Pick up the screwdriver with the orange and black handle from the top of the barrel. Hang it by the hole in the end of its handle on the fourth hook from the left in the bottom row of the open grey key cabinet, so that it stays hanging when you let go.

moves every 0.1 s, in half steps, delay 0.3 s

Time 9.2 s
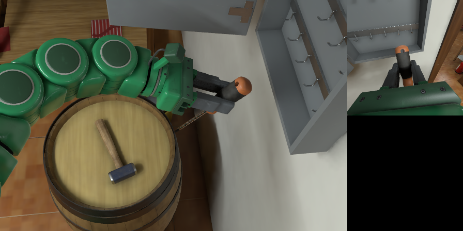C560 R536645344595531493496490401033e435624292

R516488502
hold
R501500502
hold
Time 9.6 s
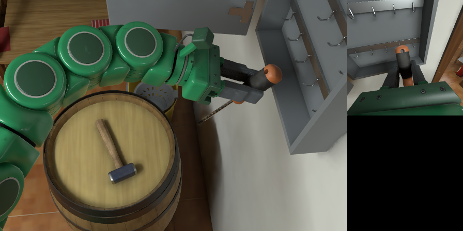C560 R544639344595530493496490401033e441623293

hold
hold
R509504501
R517508500
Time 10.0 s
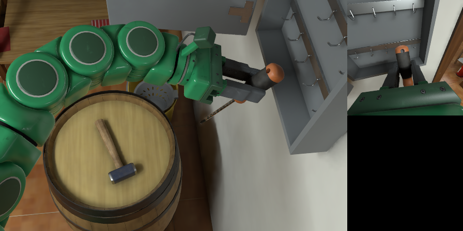C560 R544639344595530493496490401033e441623294

R523510499
R529512502
R530514501
R530514499500498500500
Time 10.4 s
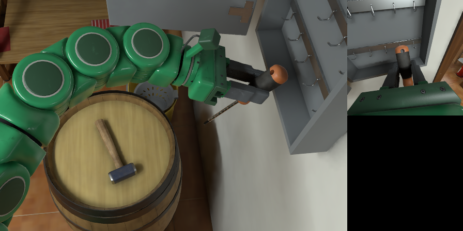C560 R547641344595530493496490401033e443623294

R523512499
R517508500
R514508503
R516510502
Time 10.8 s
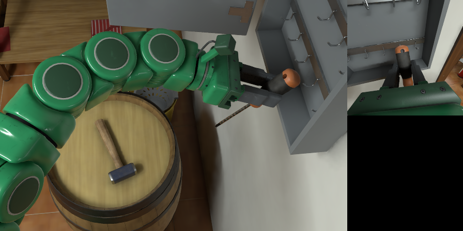C560 R553644344595530494497490401033e447624295

R516510502
R514510503501500497500
R514508503502500495500
R515508500501500493500
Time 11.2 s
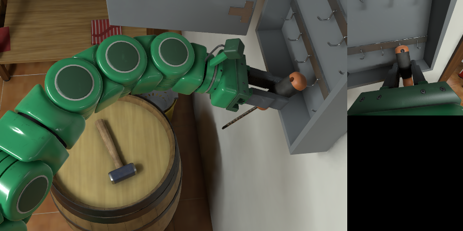C560 R556646344595530494497490401033e449625296

R513508499501500491500
R509506501501500491500
R504504500
R502502499499500498500
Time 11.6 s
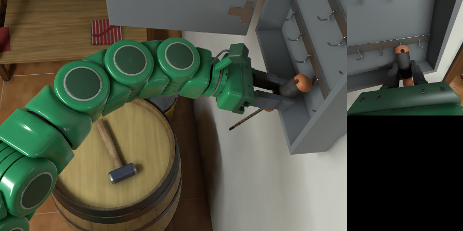C560 R560648345597525494496491400033e450627299

hold
R500500500500500500500
R500500500500500500521
hold
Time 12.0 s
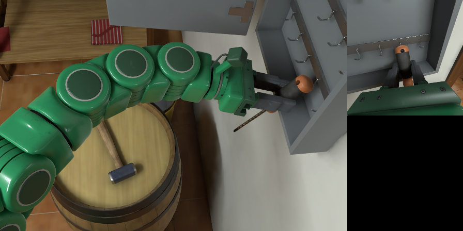C560 R560648345597522494496491400033e449628300

hold
hold
hold
hold
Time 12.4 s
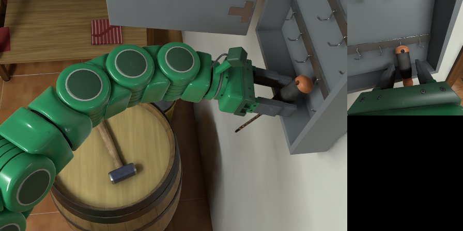C560 R560648345597522494496491400054e449628300

R481496501
R458490502
R432484503
R415480508e445490481
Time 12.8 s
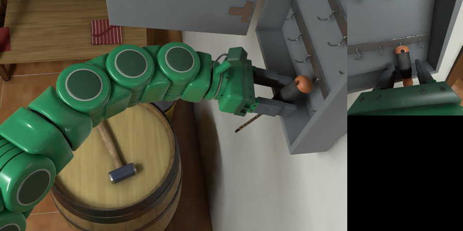C560 R560648345597522494496491400054e449628300

R404476508
R405476505
R426480504
R451486502
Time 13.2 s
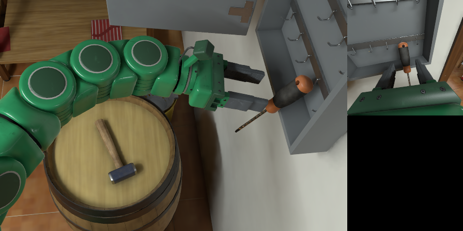C560 R542645346597522494496491400054e436626296

R475492503
hold
hold
hold
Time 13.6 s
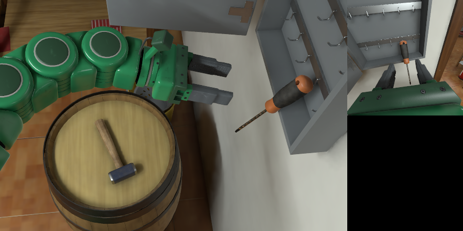C560 R530642347597522494496491400054e428626294

hold
hold
hold
hold
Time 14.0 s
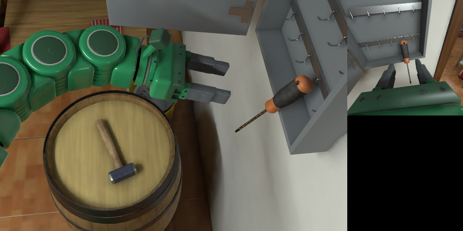C560 R530642347597522494496491400054e428626294

hold
hold
hold
hold
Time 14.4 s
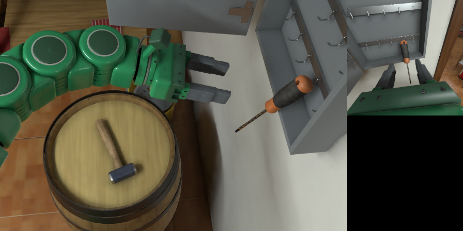C560 R530642347597522494496491400054e428626294

hold
hold
hold
hold
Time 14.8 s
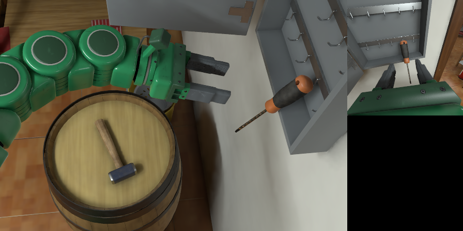C560 R530642347597522494496491400054e428626294

hold
hold
